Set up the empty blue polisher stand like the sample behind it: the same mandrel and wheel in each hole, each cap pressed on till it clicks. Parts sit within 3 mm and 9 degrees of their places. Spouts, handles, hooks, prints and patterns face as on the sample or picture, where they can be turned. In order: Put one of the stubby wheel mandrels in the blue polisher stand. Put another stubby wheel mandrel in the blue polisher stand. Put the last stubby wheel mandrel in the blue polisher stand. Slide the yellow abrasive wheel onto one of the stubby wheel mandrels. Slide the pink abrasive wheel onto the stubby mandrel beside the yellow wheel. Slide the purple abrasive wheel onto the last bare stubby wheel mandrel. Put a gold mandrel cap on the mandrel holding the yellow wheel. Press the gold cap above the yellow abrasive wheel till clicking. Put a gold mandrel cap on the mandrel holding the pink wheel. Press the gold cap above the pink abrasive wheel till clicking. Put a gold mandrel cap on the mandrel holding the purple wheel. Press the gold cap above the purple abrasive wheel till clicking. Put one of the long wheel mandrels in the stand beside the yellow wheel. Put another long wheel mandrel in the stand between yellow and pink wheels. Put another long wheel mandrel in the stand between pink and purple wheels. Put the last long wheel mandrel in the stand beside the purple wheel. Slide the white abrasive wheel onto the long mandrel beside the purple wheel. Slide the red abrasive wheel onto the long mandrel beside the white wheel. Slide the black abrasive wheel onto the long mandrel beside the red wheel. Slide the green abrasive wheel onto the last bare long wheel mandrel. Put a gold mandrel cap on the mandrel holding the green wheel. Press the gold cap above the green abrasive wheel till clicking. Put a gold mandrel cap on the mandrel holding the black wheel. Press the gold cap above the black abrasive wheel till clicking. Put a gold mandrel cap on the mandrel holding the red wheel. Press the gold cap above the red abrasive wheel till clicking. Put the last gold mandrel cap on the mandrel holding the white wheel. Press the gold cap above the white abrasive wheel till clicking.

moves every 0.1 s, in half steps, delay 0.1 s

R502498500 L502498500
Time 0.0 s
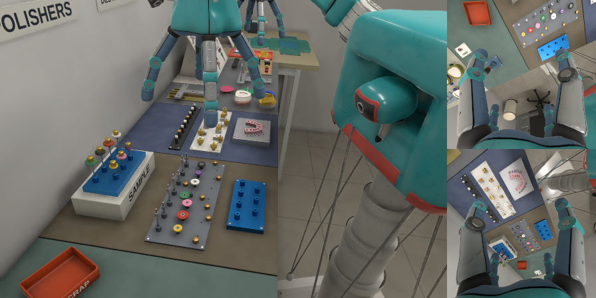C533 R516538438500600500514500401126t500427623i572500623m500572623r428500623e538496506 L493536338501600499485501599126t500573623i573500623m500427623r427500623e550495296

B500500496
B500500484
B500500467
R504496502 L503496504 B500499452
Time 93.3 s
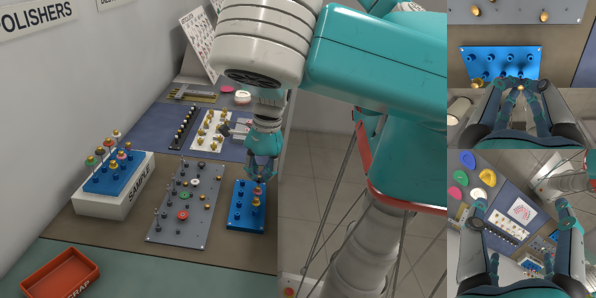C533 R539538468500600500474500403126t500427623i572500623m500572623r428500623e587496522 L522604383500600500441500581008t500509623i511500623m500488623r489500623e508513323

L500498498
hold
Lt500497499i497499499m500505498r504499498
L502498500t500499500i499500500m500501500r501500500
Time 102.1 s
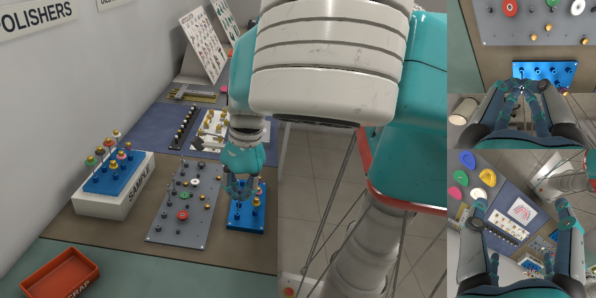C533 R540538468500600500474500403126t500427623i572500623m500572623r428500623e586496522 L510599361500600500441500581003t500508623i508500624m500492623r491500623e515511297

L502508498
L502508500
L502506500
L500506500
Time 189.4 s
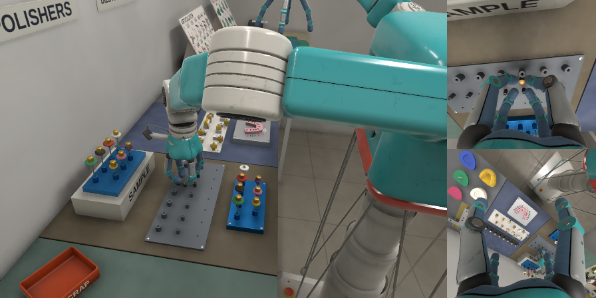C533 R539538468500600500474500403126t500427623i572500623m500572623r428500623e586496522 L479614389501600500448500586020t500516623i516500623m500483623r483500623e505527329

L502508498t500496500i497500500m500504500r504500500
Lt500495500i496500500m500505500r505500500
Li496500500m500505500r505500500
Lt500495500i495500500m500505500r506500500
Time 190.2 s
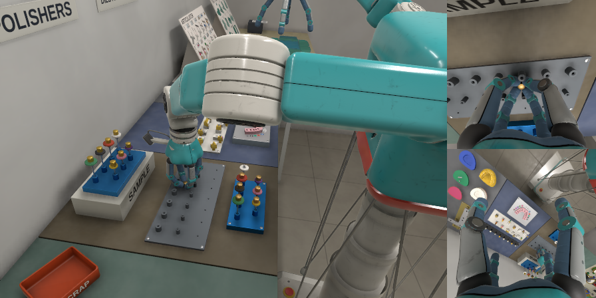C533 R539538468500600500474500403126t500427623i572500623m500572623r428500623e586496522 L479616389501600500448500586009t500511624i512500624m500488624r489500625e505529329

L500488500
L502476498m500506497r506500497
L502458498500498502500r505500497
L504444500500496500500
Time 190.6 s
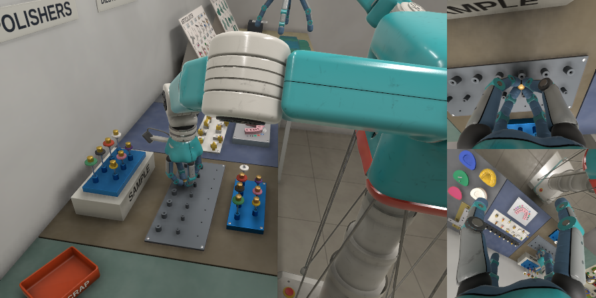C533 R539538468500600500474500403126t500427623i572500623m500572623r428500623e586496522 L479614389501600500449500586008t500511623i511500623m500489623r490500623e505527329

L510422501500496500500
L522408501500496500500
L553420498500496500500e514436482
L583446498
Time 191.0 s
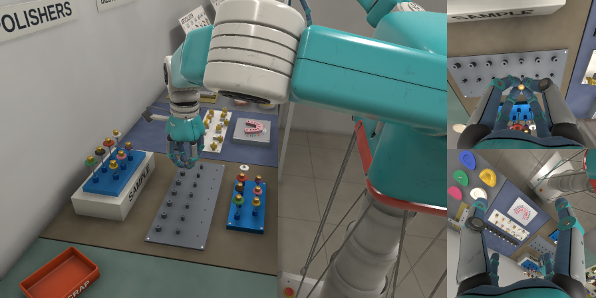C533 R539538468500600500474500403126t500427623i572500623m500572623r428500623e586496522 L480601389500600500446500584008t500511623i511500623m500489623r489500623e506518326

L601472498498496500500
L605490498
L597502499500496498500
L585506500500496498500
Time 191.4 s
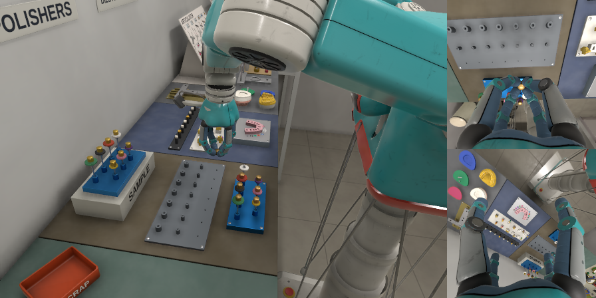C533 R540538468500600500474500403126t500427623i572500623m500572623r428500623e586496522 L500592388500600499444500583008t500511623i511500623m500489623r489500623e509508323

L559510499500496500500
L532512500500496500500
L514508500
L504502498
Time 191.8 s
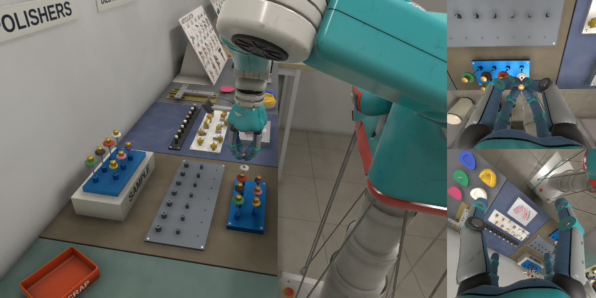C533 R540538468500600500474500403126t500427623i572500623m500572623r428500623e586496522 L513594389500600500441500581008t500511623i511500623m500489623r489500623e510506324

hold
hold
hold
L502500500
L502506500
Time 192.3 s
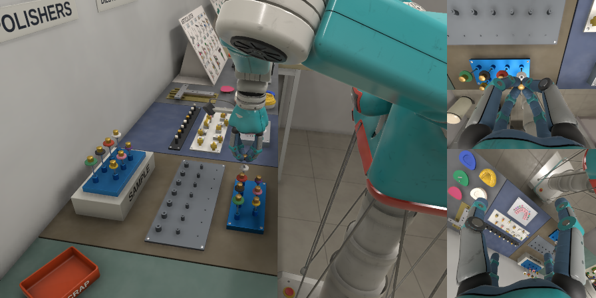C533 R539538468500600500474500403126t500427623i572500623m500572623r428500623e586496522 L514595388500600500441500581008t500511623i511500623m500489623r489500623e510506324

L504508500
L502508500
L502508498
L502510498i494500497r504500498
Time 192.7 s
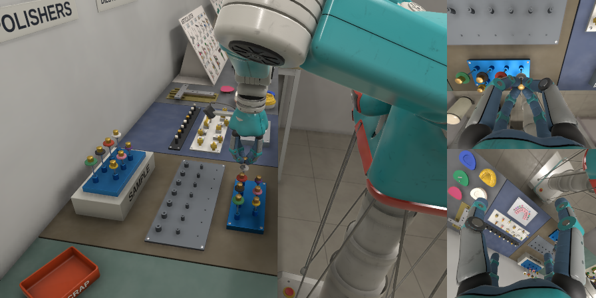C533 R539538468500600500474500403126t500427623i572500623m500572623r428500623e587496522 L514597389500600500441500581008t500511623i511500623m500489623r489500623e509508325

L502510500
L502508500
L502506500
L500506500
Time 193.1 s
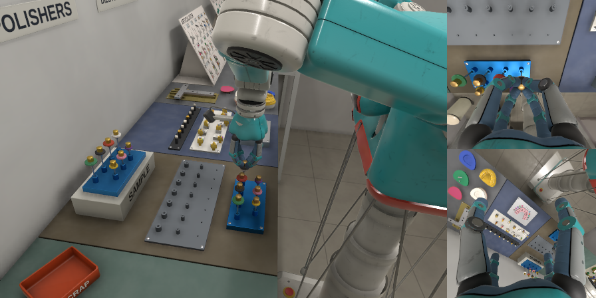C533 R539538468500600500474500403126t500427623i572500623m500572623r428500623e587496522 L514599389500600500441501581008t500511623i511500623m500489623r489500623e509509326

L500504500
hold
hold
Lt500497499i496500498m500504498
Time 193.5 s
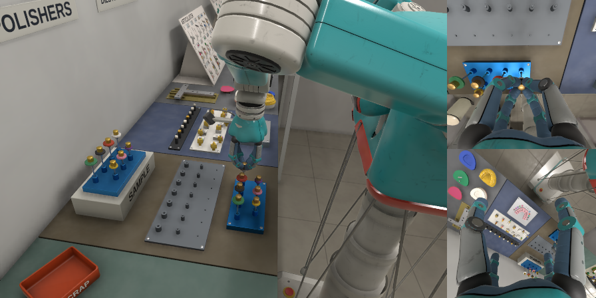C533 R539538468500600500474500403126t500427623i572500623m500572623r428500623e587496522 L514600389500600500441501581008t500511623i511500623m500489623r489500623e509510326

L502498500t500499499i498500499m500502499r501500499
Lt500501500i501500500m500499500r499500500
Lt500502500i502500500m500498500r498500500
Lt500503500i503500500m500497500r497500500
hold
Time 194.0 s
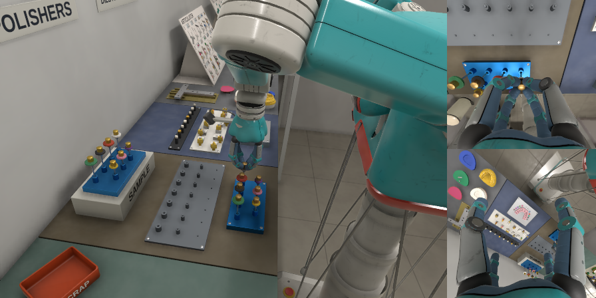C533 R539538468500600500474500403126t500427623i572500623m500572623r428500623e587496522 L514600389500600500441500581011t500512623i512500623m500488623r488500623e509510326

Lt500502500m500498500
hold
hold
L500498498
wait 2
L502498500
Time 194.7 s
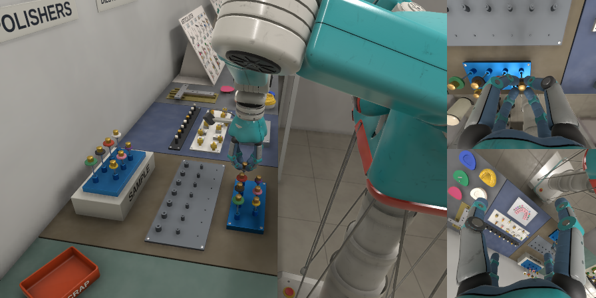C533 R539538468500600500474500403126t500427623i572500623m500572623r428500623e586496522 L514601388500600500441500581016t500515623i514500623m500485623r485500623e508510326

L502496500
L502488500
L500478498t500497500i498500500m500503500r503500500e505484495
L500480498t500495500i495500500m500506500r505500500e505484495
L500488500t500495500r505500500
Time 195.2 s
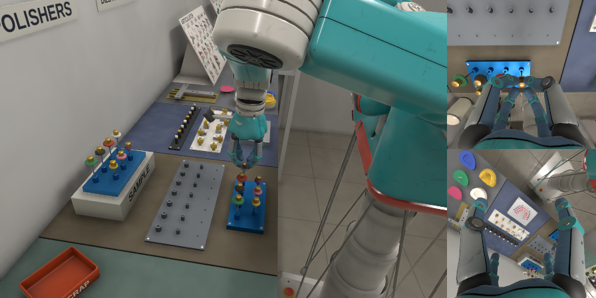C533 R539538468500600500474500403126t500427623i572500623m500572623r428500623e587496522 L514598388500600500441500581014t500513623i514500623m500486624r486500623e509509326

L502496500t500494500i495500500m500506500r506500500
L502500500t500495500i495500500m500506500r506500500
L502504498t500495500i495500500m500506500r506500500
L502508498t500495499i494500499m500506499r506500499
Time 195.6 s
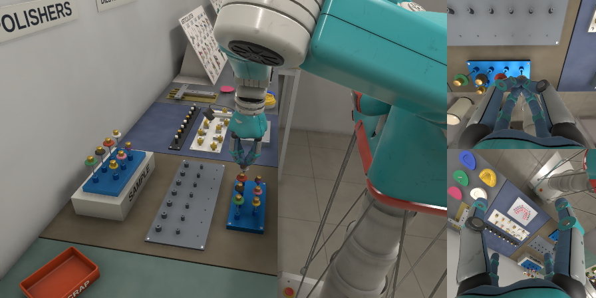C533 R539538468500600500474500403126t500427623i572500623m500572623r428500623e587496522 L514598388500600500441500581002t500508624i509500624m500492624r491500624e509508325

L502512496t500496498i496500498m500506497r505500497
L502518496t500493495i490500494m500511493r511500493
L501524494
L501528492
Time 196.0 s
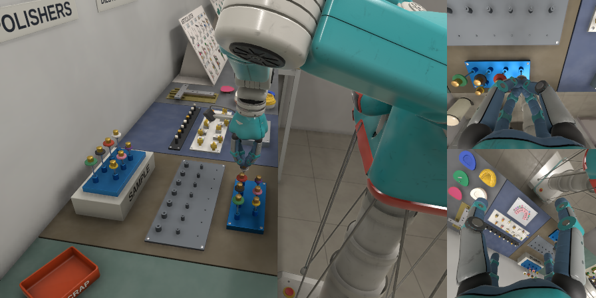C533 R540537468500600500474500403126t500427623i572500623m500572623r428500623e587496522 L514598389500600500441500581000t500507623i508500624m500493624r492500623e509508325

Lr510500495
hold
hold
hold
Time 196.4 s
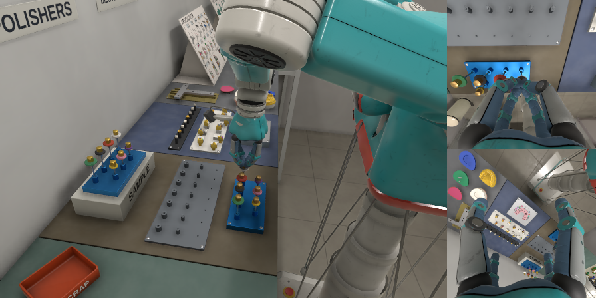C533 R540538468500600500474500403126t500427623i572500623m500572623r428500623e587496522 L514599388499600501441499581000t500507623i508500623m500493623r492500623e509509325

L500512496
L500498500t500494497i491500495m500510495
L500484502t500503499i500500498m500501498r501500498
L502468500t500517501i517500501m500483501r484500501
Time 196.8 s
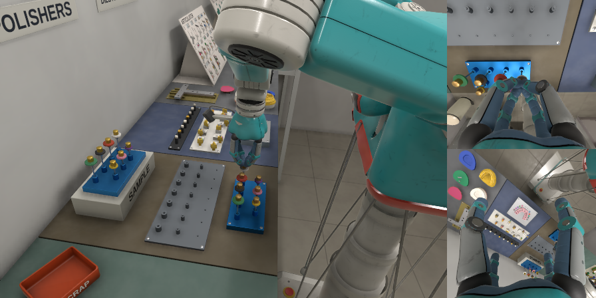C533 R539538468500600500474500403126t500427623i572500623m500572623r428500623e587496522 L514598388500600500441500581000t500507623i507500623m500493624r493500623e509508325

L503448494t500525501i528500500m500471500r472500500
L501432488t500525500i527500500m500472500r473500500
L500418470t500517500i518500500
L496412449t500508499e530452433
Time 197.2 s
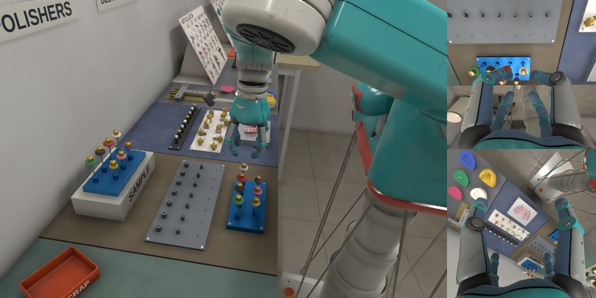C533 R539538468500600500474500403126t500427623i572500623m500572623r428500623e587496522 L514587387500600500441500581048t500531624i531500623m500469624r469500623e511503322

L495424437r496500500
L498444435
L498466447
L498480466
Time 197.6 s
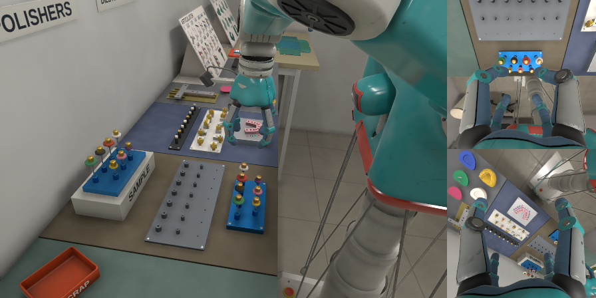C533 R540538468500600500474500403126t500427623i572500623m500572623r428500623e587496522 L513572374500600500441500581059t500536623i536500623m500463623r464500623e518496307

L498490484
L500494496
hold
hold
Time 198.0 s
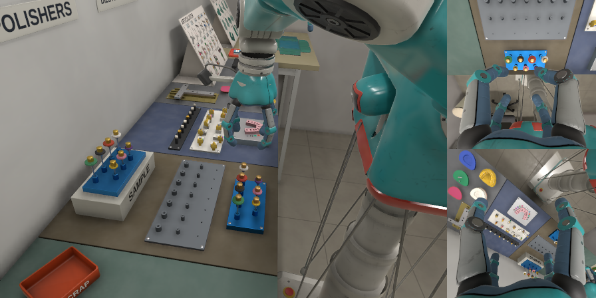C533 R540538468500600500474500403126t500427623i572500623m500572623r428500623e587496522 L512571371500600500441501581060t500536623i536500623m500463623r464500623e520495302

hold
hold
hold
hold
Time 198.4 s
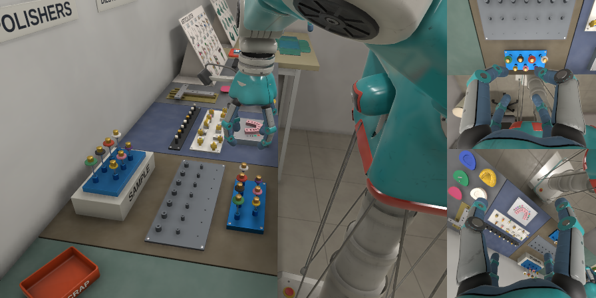C533 R540538468500600500474500403126t500427623i572500623m500572623r428500623e587496522 L512571371500600499441501581060t500536623i536500623m500463623r464500623e520495302

hold
hold
hold
hold
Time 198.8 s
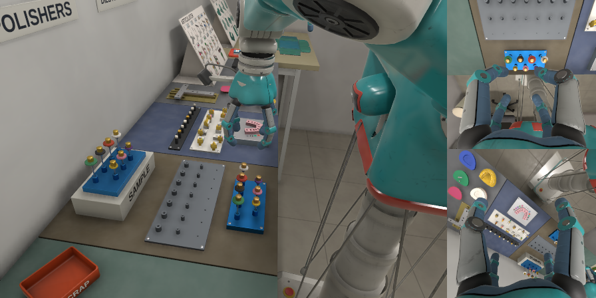C533 R539538468500600500474500403126t500427623i572500623m500572623r428500623e587496522 L512571371500600499441501581060t500536623i536500623m500463623r464500623e520495302

done
